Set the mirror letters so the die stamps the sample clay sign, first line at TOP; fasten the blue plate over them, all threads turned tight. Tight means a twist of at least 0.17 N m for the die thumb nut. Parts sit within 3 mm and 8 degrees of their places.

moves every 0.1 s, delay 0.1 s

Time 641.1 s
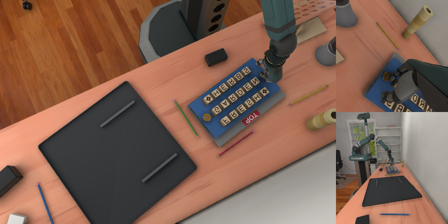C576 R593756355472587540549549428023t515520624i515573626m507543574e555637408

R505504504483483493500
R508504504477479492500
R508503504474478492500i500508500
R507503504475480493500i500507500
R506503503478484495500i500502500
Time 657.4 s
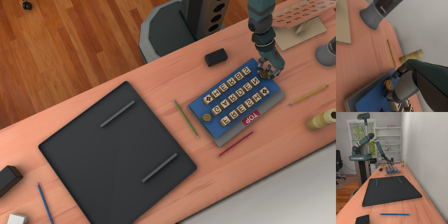C576 R598762354485596475584499446014t516526624i516566624m506544566e556633412

R501501499501501499500
R500501498506509496500
R499501497511517492500m500501498
R498501496512522489500
R497501496512523488500
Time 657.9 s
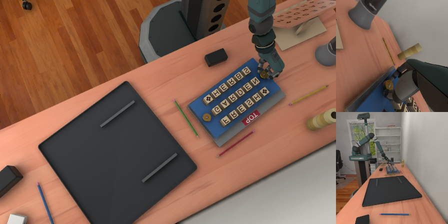C576 R598762354489598487575500434014t514526624i517566624m506544563e555633412

R496501496511523488500t506525492
R496501497510523487500
R495501498509524486500t510525492
R495501498508524485500
R494502498507523484500t514524493
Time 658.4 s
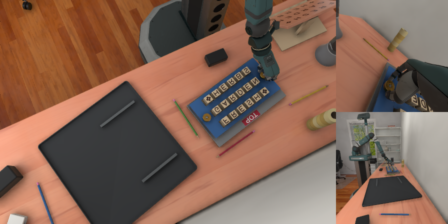C576 R598762354510599504543499410012t507528623i519565625m506545562e554633411

R494502499505522484500t517524493
R494502499504515489500
Rt521523493i499479492
hold
Rt523522493
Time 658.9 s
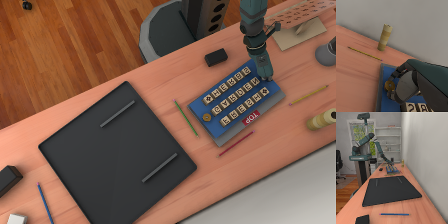C576 R598762354528596506522500402011t504530622i518566625m506545562e553633410

Rt514518496i501483495
R495502499500502499500t505506499i502494499
R493503498501503499500t498499499i501501500
R493503498501503499500t498497500i501503500
R495501499t498495500i501504500
